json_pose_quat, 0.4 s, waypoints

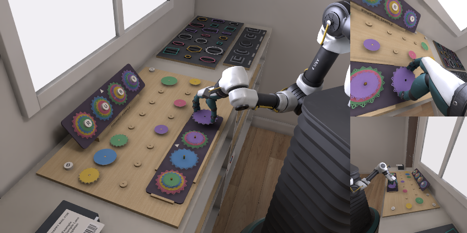R 327 -378 60, -1 -1 -100, 26 -97 0, 72, tips 15 4 124, 24 89 125, 6 92 125, -10 43 56, -22 42 51. Base. Camera 793 435 756, -31 -73 -61, -93 38 2
{"arm": {"position": [0.327, -0.378, 0.060], "rotation": [0.002, 0.992, 0.130, -0.003], "gripper": 0.072, "thumb": [0.015, 0.004, 0.124], "index": [0.024, 0.089, 0.125], "middle": [0.006, 0.092, 0.125], "ring": [-0.010, 0.043, 0.056], "little": [-0.022, 0.042, 0.051]}, "base": [0.000, 0.000, 0.000]}

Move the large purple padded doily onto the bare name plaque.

{"arm": {"position": [0.327, -0.378, 0.031], "rotation": [0.002, 0.992, 0.126, -0.003], "gripper": 0.057, "thumb": [0.016, 0.022, 0.124], "index": [0.023, 0.082, 0.125], "middle": [0.006, 0.083, 0.124]}}
